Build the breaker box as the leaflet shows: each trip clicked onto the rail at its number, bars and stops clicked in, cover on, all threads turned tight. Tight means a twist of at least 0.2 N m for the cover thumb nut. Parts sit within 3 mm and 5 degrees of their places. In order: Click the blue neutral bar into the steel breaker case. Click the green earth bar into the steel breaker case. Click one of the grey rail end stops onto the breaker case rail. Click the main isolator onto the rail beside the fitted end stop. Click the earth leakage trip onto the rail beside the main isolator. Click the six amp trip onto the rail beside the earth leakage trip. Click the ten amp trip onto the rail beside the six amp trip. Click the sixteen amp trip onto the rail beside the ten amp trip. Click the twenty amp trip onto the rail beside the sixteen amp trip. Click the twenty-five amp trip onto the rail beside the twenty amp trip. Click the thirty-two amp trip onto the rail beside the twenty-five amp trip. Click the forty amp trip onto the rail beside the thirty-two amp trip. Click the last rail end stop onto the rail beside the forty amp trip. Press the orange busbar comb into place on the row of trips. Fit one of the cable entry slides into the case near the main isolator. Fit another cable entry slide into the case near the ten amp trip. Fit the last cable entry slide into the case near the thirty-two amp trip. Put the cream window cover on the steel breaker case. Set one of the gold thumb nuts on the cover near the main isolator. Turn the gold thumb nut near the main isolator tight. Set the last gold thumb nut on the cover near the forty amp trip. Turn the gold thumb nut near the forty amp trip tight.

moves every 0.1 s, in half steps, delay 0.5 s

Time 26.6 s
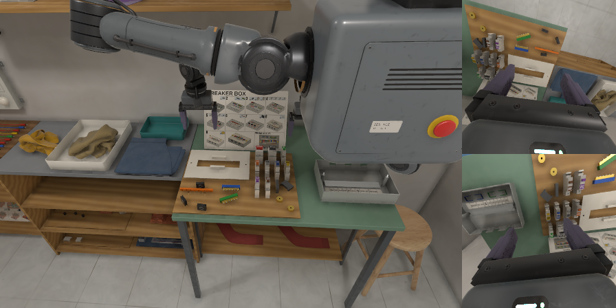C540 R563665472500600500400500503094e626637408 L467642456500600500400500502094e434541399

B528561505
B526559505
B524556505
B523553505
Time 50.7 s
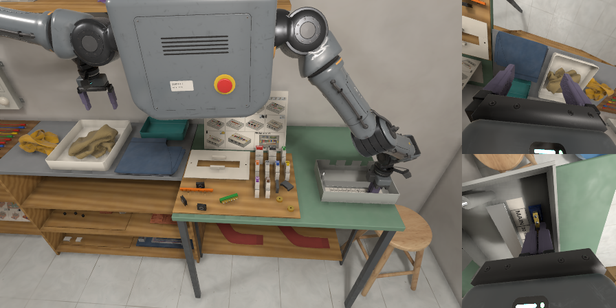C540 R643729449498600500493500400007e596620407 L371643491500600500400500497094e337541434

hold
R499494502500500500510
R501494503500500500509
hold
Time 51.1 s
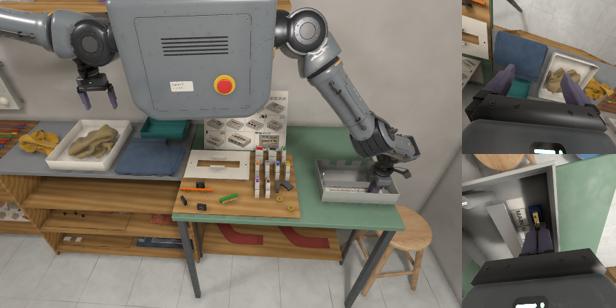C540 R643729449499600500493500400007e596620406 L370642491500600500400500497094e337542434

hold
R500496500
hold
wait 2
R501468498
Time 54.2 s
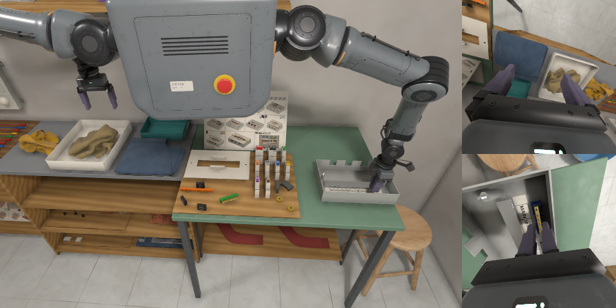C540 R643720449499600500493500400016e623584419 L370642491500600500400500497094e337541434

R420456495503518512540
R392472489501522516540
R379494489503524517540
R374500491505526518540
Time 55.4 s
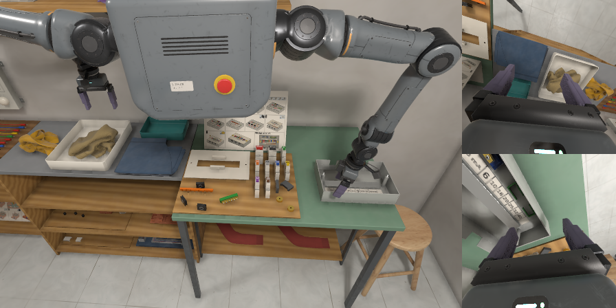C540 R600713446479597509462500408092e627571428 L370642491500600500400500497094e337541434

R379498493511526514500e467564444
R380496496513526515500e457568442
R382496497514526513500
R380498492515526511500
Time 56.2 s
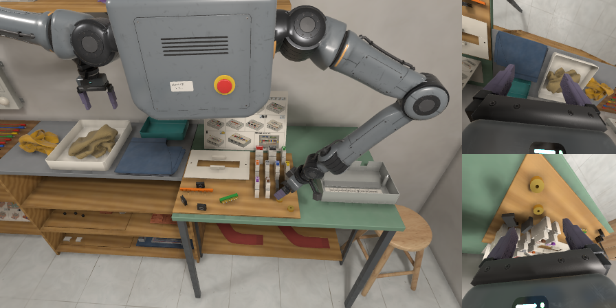C540 R549712443466588533430500428092e617593408 L370642491500600500400500497094e337541434

R402540496514522507500
R424536497511516505500
R448524497507510503500
R480512499504506502500
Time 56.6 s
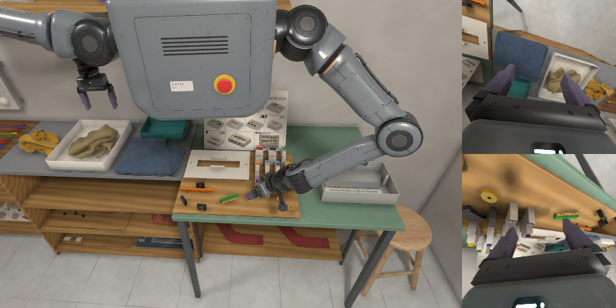C540 R523712442467580549417500444092e599609390 L370642491500600500400500497094e337541434

hold
hold
hold
hold
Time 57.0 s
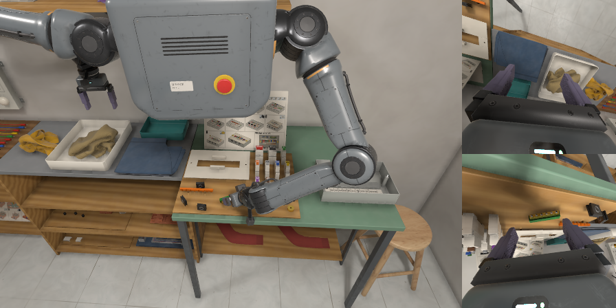C540 R499719440472572564408500460092e574621381 L370642491500600500400500497094e337541434

hold
hold
R502502501
hold
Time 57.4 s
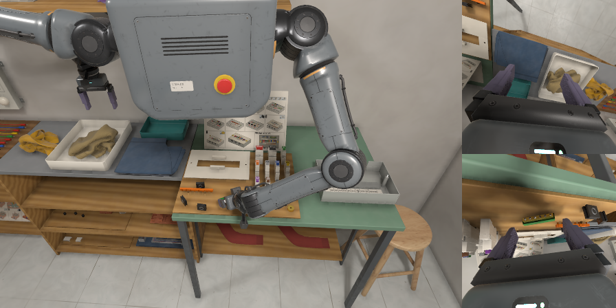C540 R496721440473570566407500462092e569623381 L370642491500600500400500497094e337541434

R500500500
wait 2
R497512512
R491528529500502500500
R485534537
R486532533
R492522521
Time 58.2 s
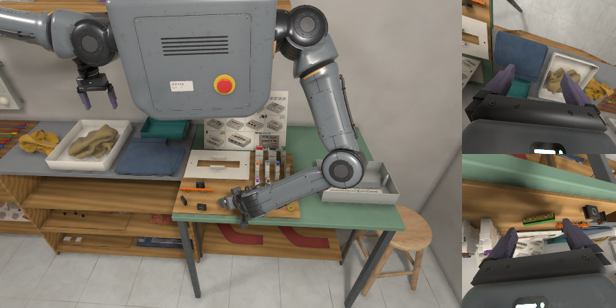C540 R496721440473571566407500462092e569623381 L370642491500600500400500497094e337541434

hold
hold
R502500501500500500460
R502500501500500500460
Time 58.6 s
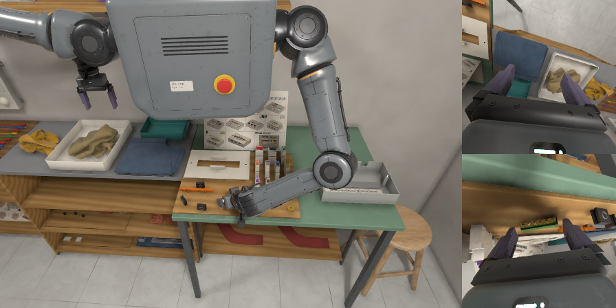C540 R494726445474570566407500463092e565626383 L370642491500600500400500497094e337541434

R500500500500500500460
hold
R500500500500500500460
R500500500500500500490
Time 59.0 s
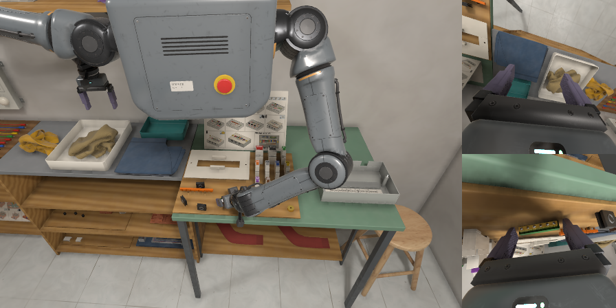C540 R493729448474571566407500463092e563628385 L370642491500600500400500497094e337541434

R500500500500500500490
R500500500500500500490
hold
hold
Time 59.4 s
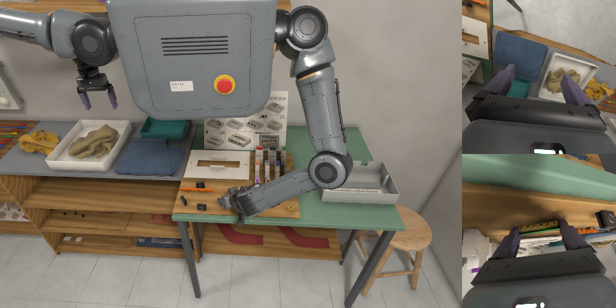C540 R493729448474570566407500463079e563628385 L370642491500600500400500497094e337541434

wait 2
R497472501495492497500
R495450502490480493500e556486509
R491464505478460485500
R486488507468442478500
R485496508466434473500
R488498506468430469500
R492498507472430465500
R497498512477430460500
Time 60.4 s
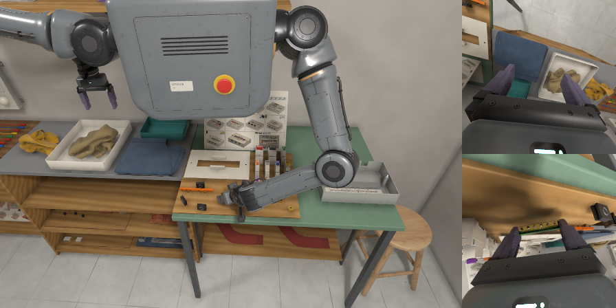C540 R493725448472573563409500459079e569626386 L370642491500600500400500497094e337541434

R497498512483432456500
R498496514489432457500
R498494519495432455500
R499496521500432453500
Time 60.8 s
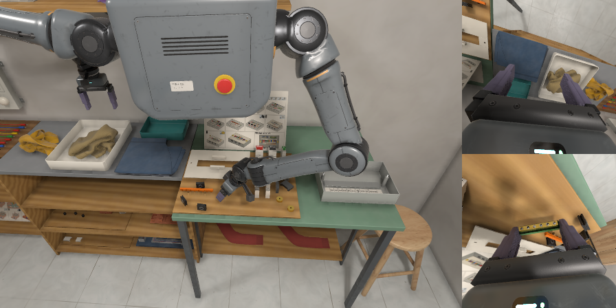C540 R490722449467591527440501420079e579629400 L370642491500600500400500497094e337541434

R497494525506432454500
R497492525512430457500
R495492529517432459500
R494492531523432462500
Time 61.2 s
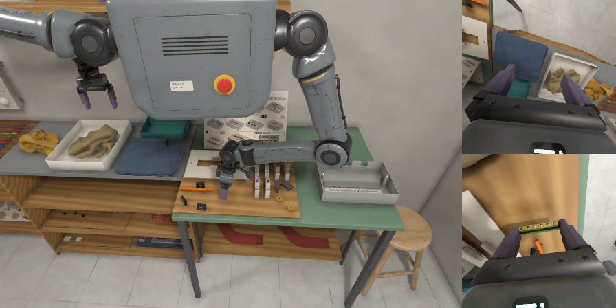C540 R490721452490599503488502401079e573636415 L370642491500600500400500497094e337541434

R492492531528432465500
R489492532531434468500
R487498532533436473500
R487506527532442480500
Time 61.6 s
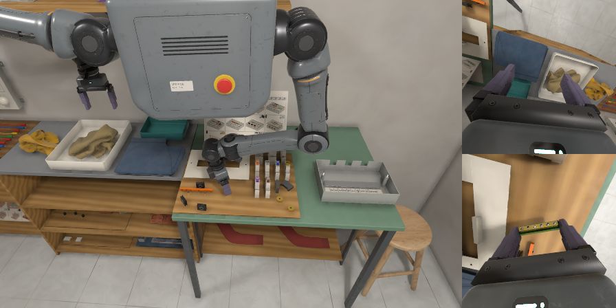C540 R489719457521597511540502408079e563639438 L370642491500600500400500497094e337541434

R491526518521462488500
R497542507509484495500
R500532500
hold
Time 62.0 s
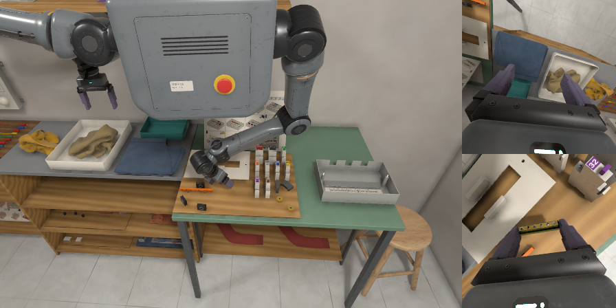C540 R488718464532583545581501441079e550636459 L370642491500600500400500497094e337541434

hold
R500500500500500500500
hold
hold
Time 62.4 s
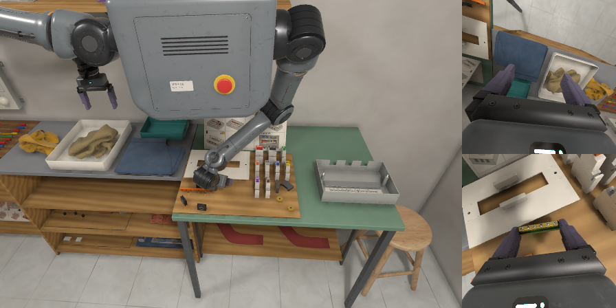C540 R486723468523571567595500468079e538633467 L370642491500600500400500497094e337541434

R500512500
R500522500498498499500
R499522497
R498514499
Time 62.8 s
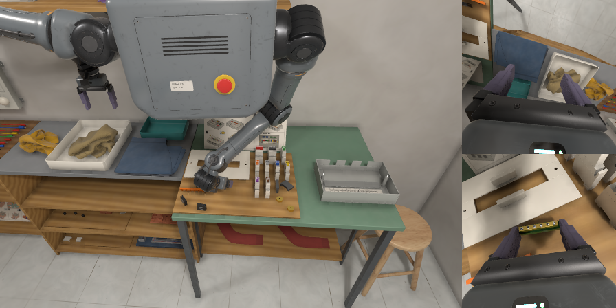C540 R486724468523571567595500468079e537633467 L370642491500600500400500497094e337541434

R500508500
hold
hold
R500500500
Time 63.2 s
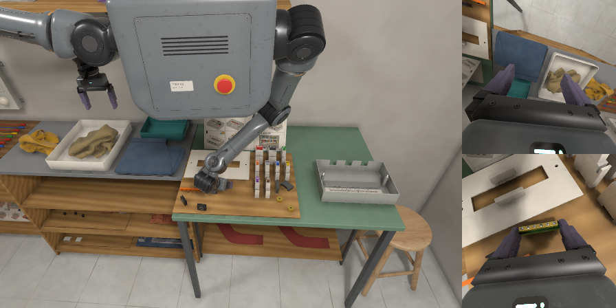C540 R486727468523571567595500468079e536633466 L370642491500600500400500497094e337541434

R500500500500500500513
hold
hold
hold
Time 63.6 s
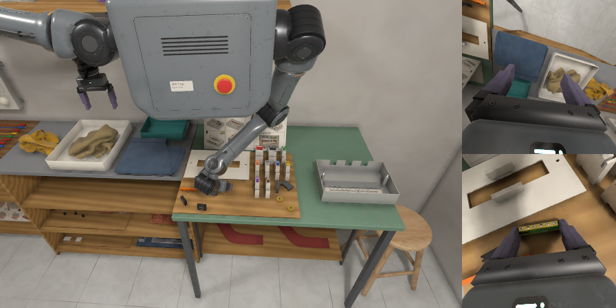C540 R486729468522571566595500469079e534633466 L370642491500600500400500497094e337541434

hold
hold
R495474487
R492450474499504502460
R496452480488524506460
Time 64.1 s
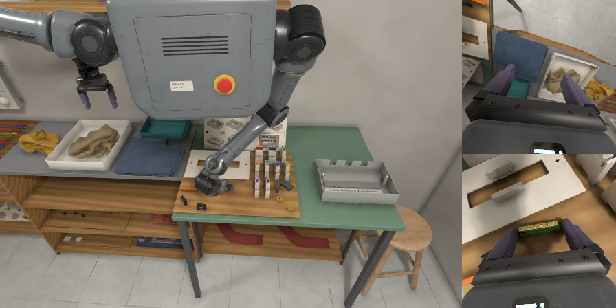C540 R486729468522571566595500469092e534633466 L370642491500600500400500497094e337541434

R505464494480544510460
R510480502478558514500
R508492502476564517500
R505498503478564523460
R505498504481564526460
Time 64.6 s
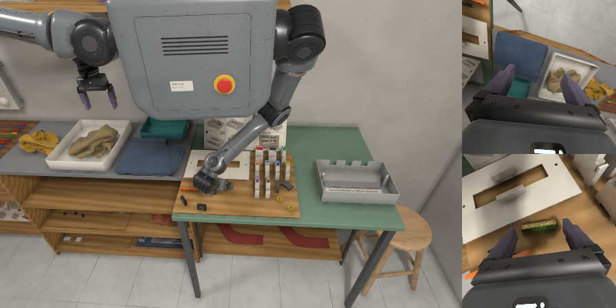C540 R485723465522572566595500468092e537633466 L370642491500600500400500497094e337541434

R502496505484564528465
R500496504486564529500
R499496506492564531500
R498496508496566531500
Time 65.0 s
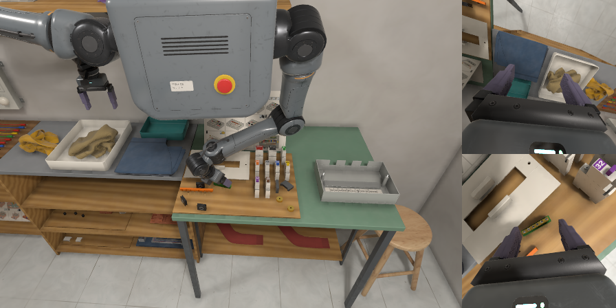C540 R486718464536584540574500433069e548638455 L370642491500600500400500497094e337541434

R498496510499564530500
R495494511503560530500
R498496510504550524500
R500496509505534518500
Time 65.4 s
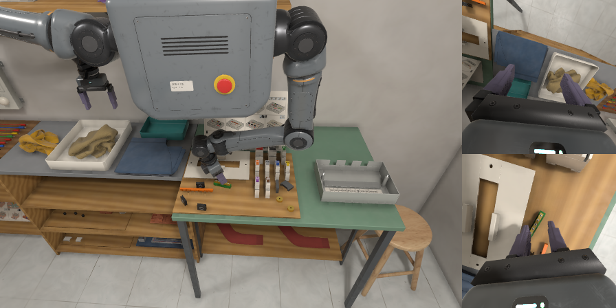C540 R486718465530595510533500406029e555641439 L370642491500600500400500497094e337541434

R499498506504518511500
R499500502501506503500
hold
hold
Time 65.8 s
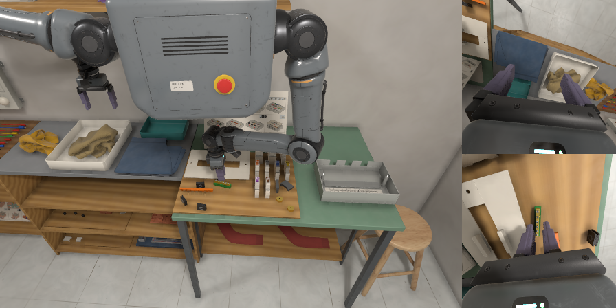C540 R486717467508600499484500401020e558641423 L370642491500600500400500497094e337541434

hold
hold
R500524500
R500548500500498500500
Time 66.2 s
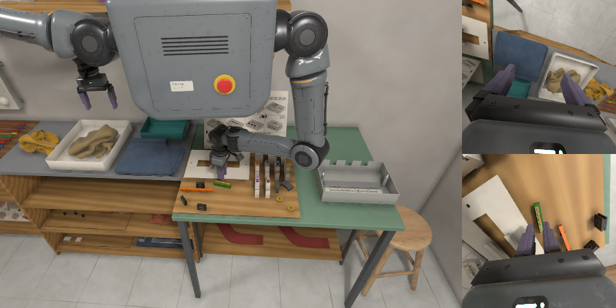C540 R486716468500600500468500405020e558640417 L370642491500600500400500497094e337541434

R498552499
R498542499
R500524500
hold
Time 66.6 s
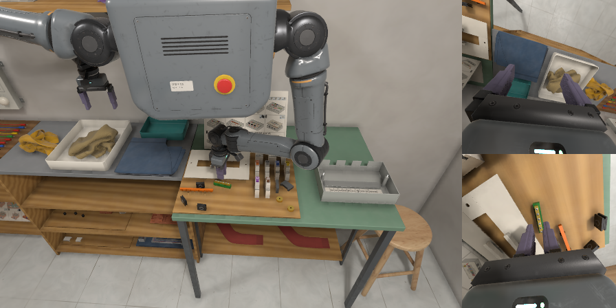C540 R486717468500600500468500405020e558640418 L370642491500600500400500497094e337541434

hold
R500500500500500500480
hold
hold
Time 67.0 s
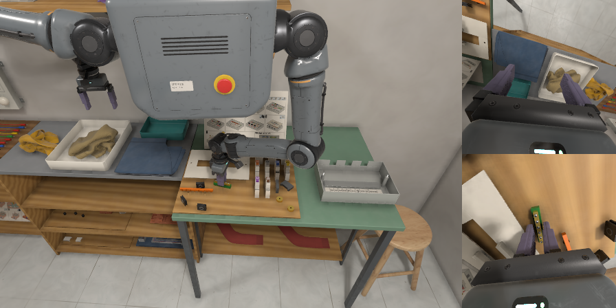C540 R486727468500600500469500405020e556641420 L370642491500600500400500497094e337541434

hold
hold
hold
hold
hold
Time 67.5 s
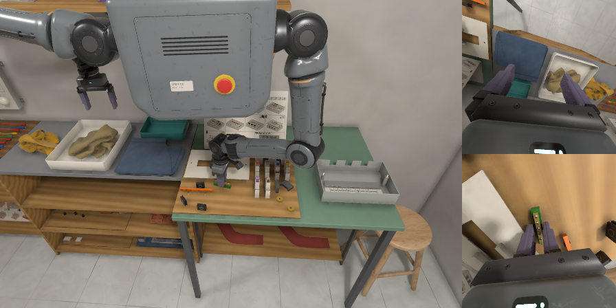C540 R486727468500600500469500405018e556641420 L370642491500600500400500497094e337541434

R500464500
R507430499
R545428493500498500500
R586440488500494500500
R612452483498494499500
R620462484498494499500
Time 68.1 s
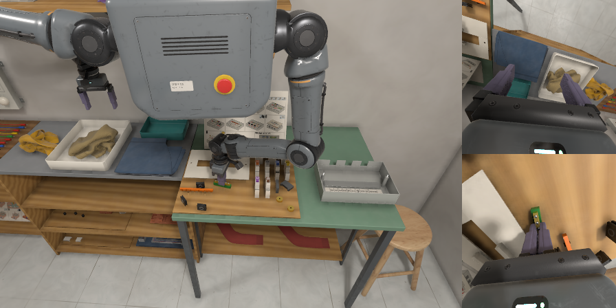C540 R486727468500600500469500405007e556641420 L370642491500600500400500497094e337541434

R623472483501494498500
R625480484501494498500
R627490485501494498500
R628498483501492498500
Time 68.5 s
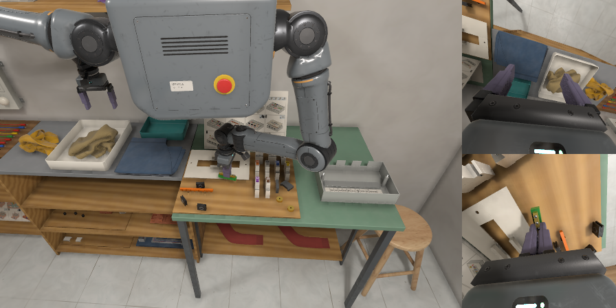C540 R495713467499600500471500404007e564638412 L370642491500600500400500497094e337541434

R629500484501492498500
R629502484499494497500e369498478
R628506483499494497500e372516521
R628508483499494497500e411534557
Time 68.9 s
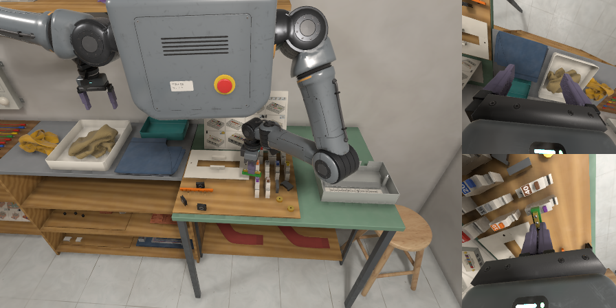C540 R521706464499600500475500403007e567629389 L371642491500600500400500497094e337541434

R628508481498494499500e460544579
R627510481500492500500e494546588
R625510484500492500500e514544591
R623510483498494499500
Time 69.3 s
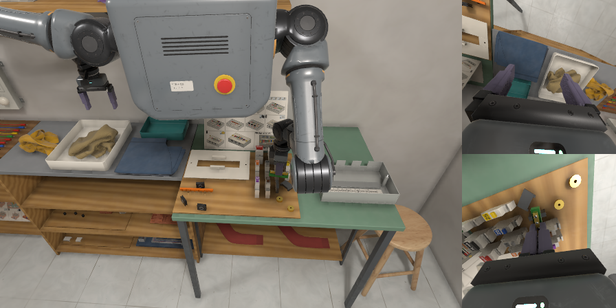C540 R549706460500600500481500402007e544625377 L370642491500600500400500497094e337541434

R624508486498494499500
R622508485500494500500
R599506487500496500500e577502519
R569504491500496500500e553498510
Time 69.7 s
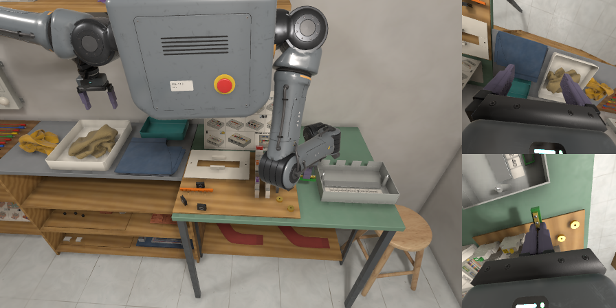C540 R577708456500600501486501401007e532633392 L370642491500600500400500497094e337541434

R535502497
hold
hold
hold
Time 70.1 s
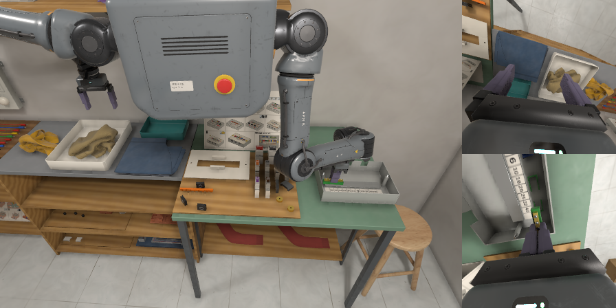C540 R604710453500600500491500400007e547639404 L371642491500600500400500497094e337541434

hold
hold
R499528502
R499556502
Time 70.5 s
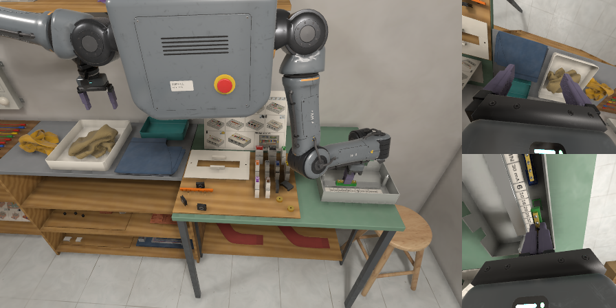C540 R613711451500600500493500400007e554638405 L370642491500600500400500497094e337541434

R499566497
R501562498
R500548500
R500532500
R500524500499500497500
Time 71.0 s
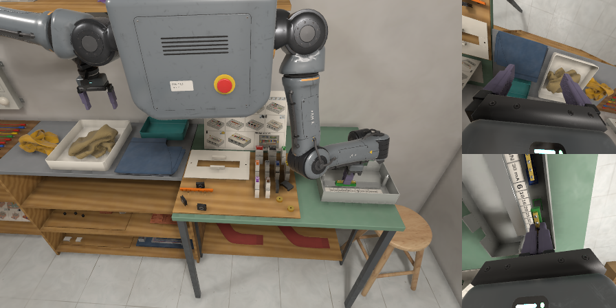C540 R613713452500600500493500400007e554638404 L370642491500600500400500497094e337541434

R501520498
R500516500
hold
R499516502
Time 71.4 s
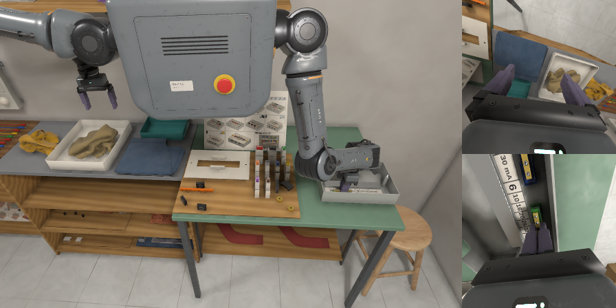C540 R613726452499600500493500400007e558636399 L370642491500600500400500497094e337541434

hold
hold
R499506502
R499496502
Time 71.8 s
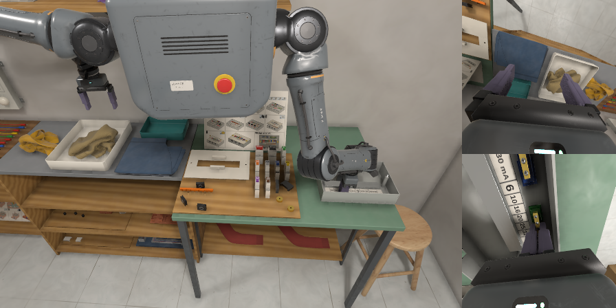C540 R613729451500600500493500400007e559635398 L370642491500600500400500497094e337541434

R501494503
hold
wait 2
R501494503501500498510
R501494503501500498509
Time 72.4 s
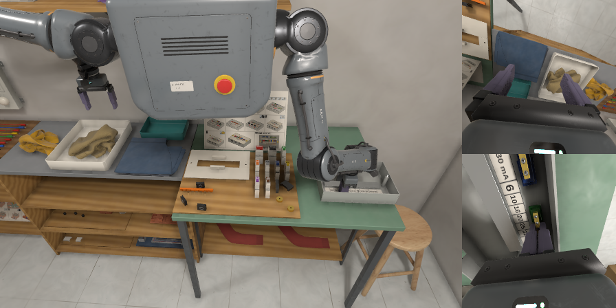C540 R613729451500600499493500400007e559635398 L370642491500600500400500497094e337542434

hold
hold
R500496500500500500500
Re492504503
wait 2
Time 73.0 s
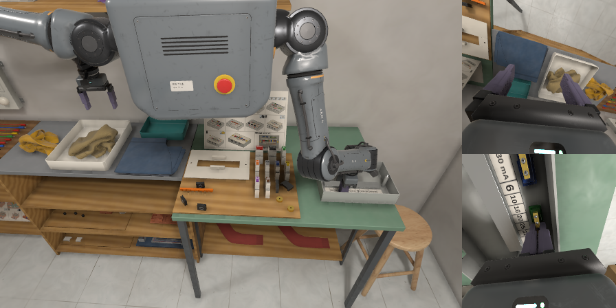C540 R613729451500600500493500400008e559635398 L370642491500600500400500497094e337541434

R500500500
hold
hold
hold
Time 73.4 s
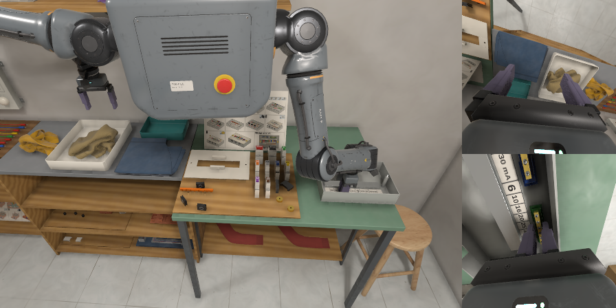C540 R613728452500600500493500400016e559635399 L370642491500600500400500497094e337541434

hold
R500468500
R495436502500500500540
R469426505500500500540
R436432509499500502540e429518528
R405458513499500502540e414510514
R388484517500498500531e417494483
R379496518e431480454
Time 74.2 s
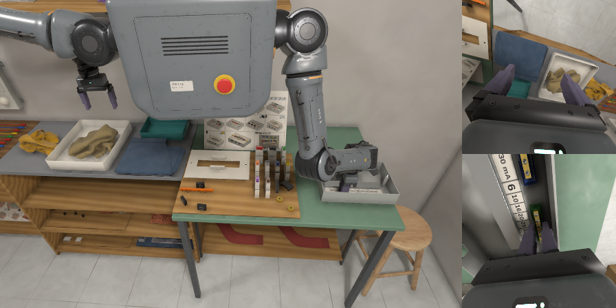C540 R613725452500600500493500400016e557636399 L370642491500600500400500497094e337541434

R380496520e454470438
R381496521e483462430
R382498519499498502500
R382498519
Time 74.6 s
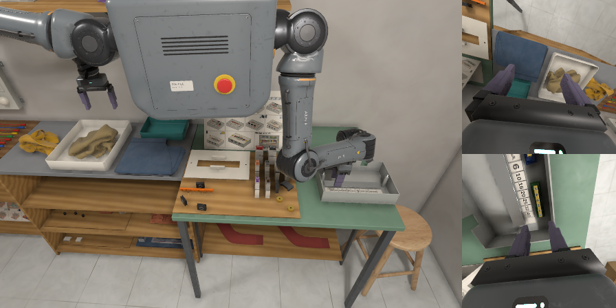C540 R601711454501600500493501400046e543638402 L370642491500600500400500497094e337541434

R387498519502498501500
R405500513
R434502508
R466500506
